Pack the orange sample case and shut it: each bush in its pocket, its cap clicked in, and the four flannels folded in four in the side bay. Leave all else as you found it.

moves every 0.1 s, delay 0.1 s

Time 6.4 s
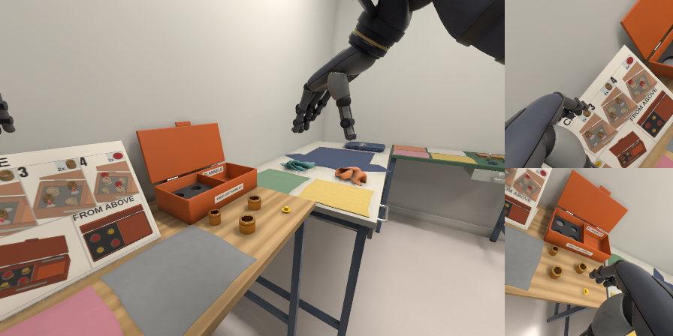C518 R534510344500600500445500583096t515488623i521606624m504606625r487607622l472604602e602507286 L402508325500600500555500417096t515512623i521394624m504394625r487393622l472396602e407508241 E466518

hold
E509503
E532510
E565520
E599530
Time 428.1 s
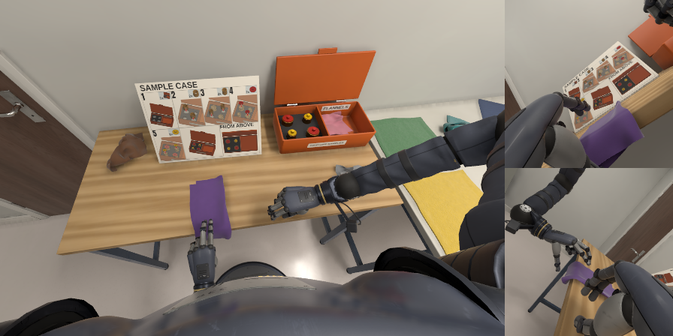C558 R523650301456590495411456488028t515525624i524568625m507568626r490540566l478539559e614556305 L467669289489557581507582443096t515509624i524397625m507397625r490460566l478461559e408621218 E492558

hold
hold
hold
L500499506e498501507
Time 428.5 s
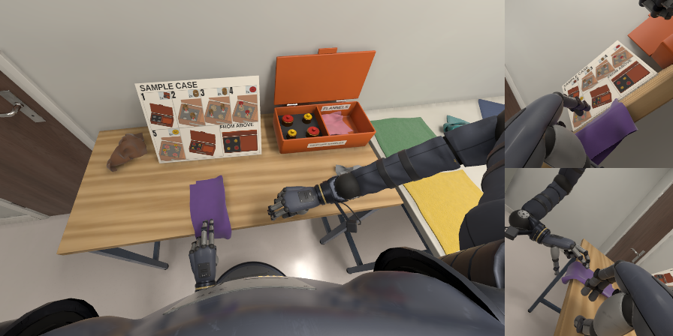C558 R523650301456590495411456488028t515525624i524568625m507568626r490540566l478539559e614556305 L467670290489557581508582444096t515509624i524397625m507397625r490460566l478461559e408621218 E492558

L501499514e499502510
L501499519
L502499519
L501498518
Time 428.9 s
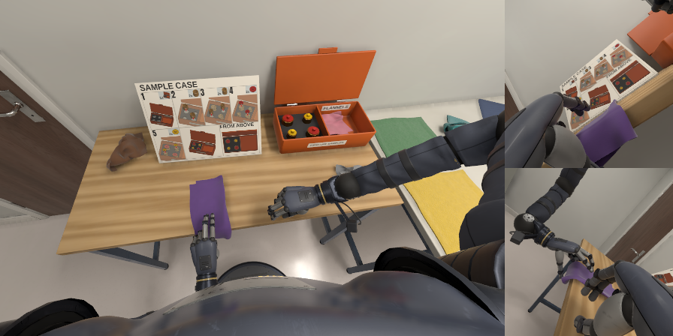C558 R523650301456590495411456488028t515525624i524568625m507568626r490540566l478539559e614556305 L468670296489557581508582444096t515509624i524397625m507397625r490460566l478461559e409622222 E492558

L501498516
L501499510
hold
hold
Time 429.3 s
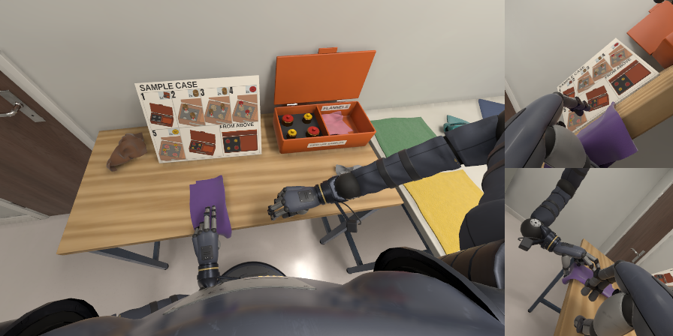C558 R523650301456590495411456488028t515525624i524568625m507568626r490540566l478539559e614556305 L468669301489557581508582444096t515509624i524397625m507397625r490460566l478461559e409623224 E492558

hold
L500500495t500494500i500506500m499506500
L501499490
L501499488t500494500i500505500m500506500
L501498489t499495500i500505500m500506501
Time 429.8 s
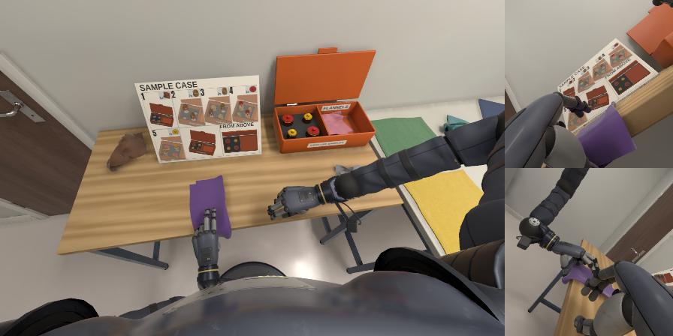C558 R523650301456590495411456488028t515525624i524568625m507568626r490540566l478539559e614556305 L468669298489557581508582443086t516504624i524403625m506402625r490460566l478461559e409622222 E492558

L501497490t499494500i500505500m500506500
L501496491t500494500i500505500m500506500
L501495492t500494500i500505500m500505500
L501494492t500494500i500505500m500505500
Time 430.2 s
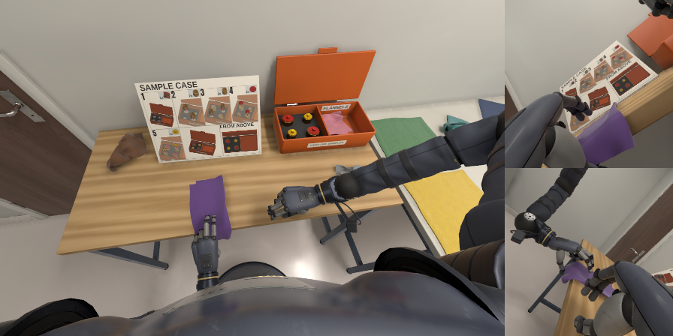C558 R523650301456590495411456488028t515525624i524568625m507568626r490540566l478539559e614556305 L469668294489557581508582443074t515497624i524408625m506409625r490460566l478461559e408622220 E492558

L501494493t500494500i500505500m500505500
L501494495t500495500i500505500m500505500
L501493497t500495500i500505500m500505500
L500492497t500495500i500505500m500505500
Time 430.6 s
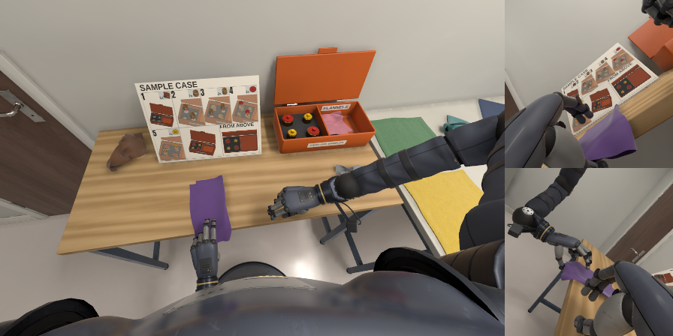C558 R523650301456590495411456488028t515525624i524568625m507568626r490540566l478539559e614556305 L469665292489557581508582443061t515491624i524415625m506415625r490460566l478461559e407621219 E492558

L500492498t500495500i500505500m500505500
L500492499t500496500i500505500m500505500
L500493499t500496500i500505500m500505500
L500493499t500496500i500505500m500505500
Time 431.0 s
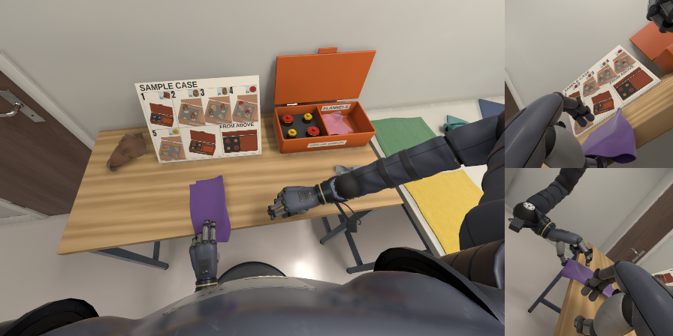C558 R523650301456590495411456488028t515525624i524568625m507568626r490540566l478539559e614556305 L469662291489557581508582443050t515486624i524421625m506421625r490460566l478461559e406620218 E492558

L500497499t500496500i500505500m500505500
L500501498t500496500i500505500m500505500
L501502498t500496500i500505500m500505500
L501502498t500496500i500505500m500505500
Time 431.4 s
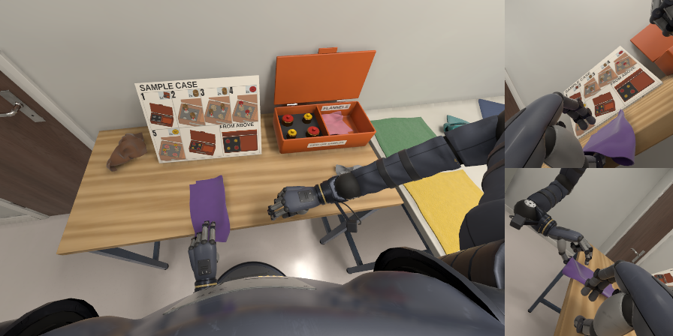C558 R523650301456590495411456488028t515525624i524568625m507568626r490540566l478539559e614556305 L469661290489557581508582443039t515481624i524427625m506427625r490460566l478461559e406620217 E492558

L500503498t500496500i500505500m500505500
L500503498t500496500i500505500m500505500
L500503498t500496500i500505500m500505500
L501503498t500496500i500505500m500505500
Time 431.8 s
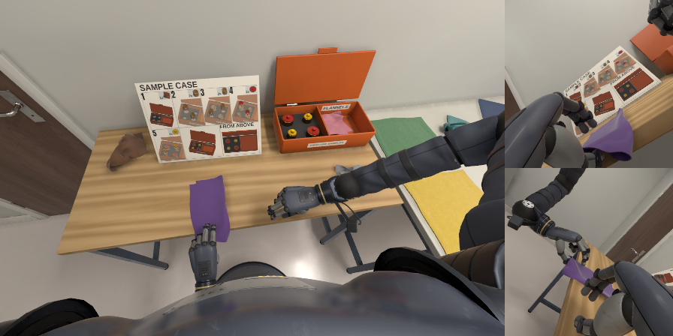C558 R523650301456590495411456488028t515525624i524568625m507568626r490540566l478539559e614556305 L469662290489557581508582444028t515477624i524433625m506433625r490460566l478461559e406620217 E492558

L501503498t500496500i500505500m500505500
L500503498t500496500i500505500m500505500
L500503498t500495500i500505500m500505500
L500502498t500495500i500505500m500505500
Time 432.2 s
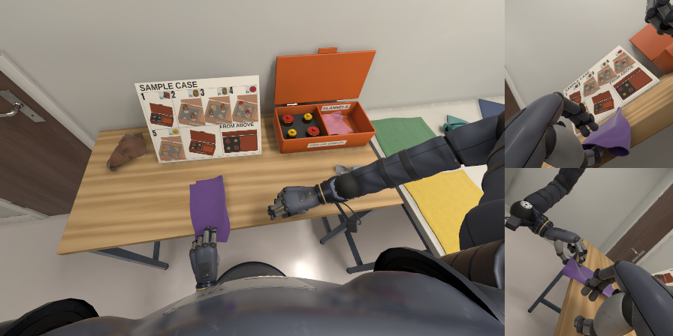C558 R523650301456590495411456488028t515525624i524568625m507568626r490540566l478539559e614556305 L469663289489557581508582444018t515472624i524439626m506439625r490460566l478461559e407620217 E492558

L500502498t500495500i500506500m500505500
L500503498t500495500i500506500m500505500
L501503498t500495500i500506500m500505500
L501502498t500495500i500506500m500505500
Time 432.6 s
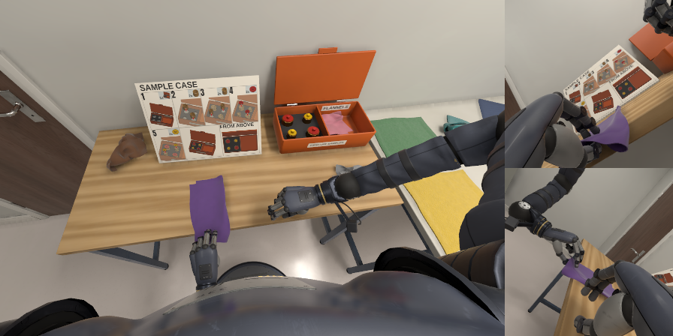C558 R523650301456590495411456488028t515525624i524568625m507568626r490540566l478539559e614556305 L470665288489557581508582443006t515466624i524446626m506445625r490460566l478461559e408621217 E492558

L500502498t500495500i500506499m500505500
L500503498t499494500m500506500
Lt499492499m500506499
Lt500488497i498506498m500506497
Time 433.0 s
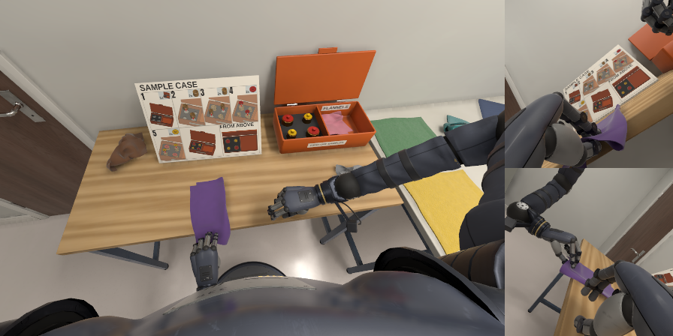C558 R523650301456590495411456488028t515525624i524568625m507568626r490540566l478539559e614556305 L470666287489557581508582443000t515465626i525450626m506449627r490460566l478461559e408621216 E492558

Lt502474490i495512495m499512493r500499498l501500498
Lt504462482i493517492m497518489r500500497
Lt505460480i493518491m496519488l501500497
Lr500500497
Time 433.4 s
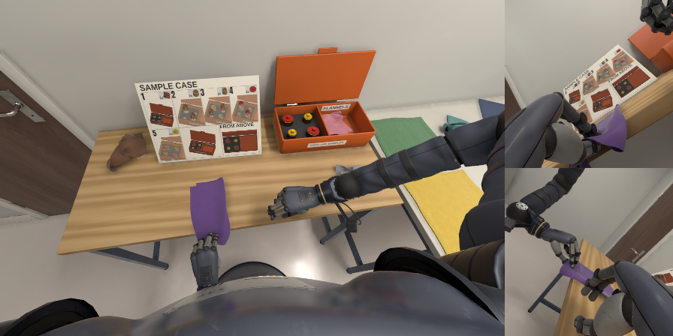C558 R523650301456590495411456488028t515525624i524568625m507568626r490540566l478539559e614556305 L470666287489557581508582443000t515464626i524452625m508450627r490460564l479461558e408621216 E492558

Lr500500497l501500497
Lm497520488
Lr500500497l500500498
Ll500500498
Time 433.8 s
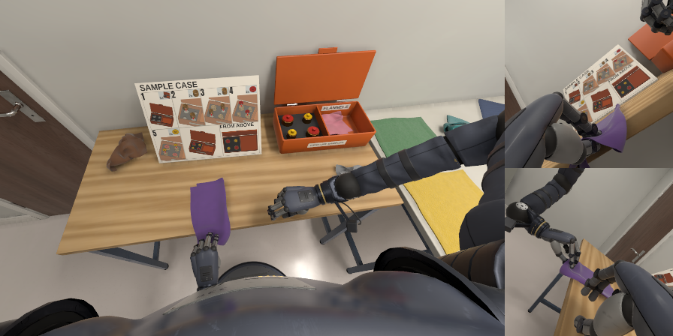C558 R523650301456590495411456488028t515525624i524568625m507568626r490540566l478539559e614556305 L470666287489557581508582443000t514464626i525453625m506450626r490460561l479461555e408621216 E492558

Li493516492r500499497l500500498
Ll500499498
hold
Lr499499499
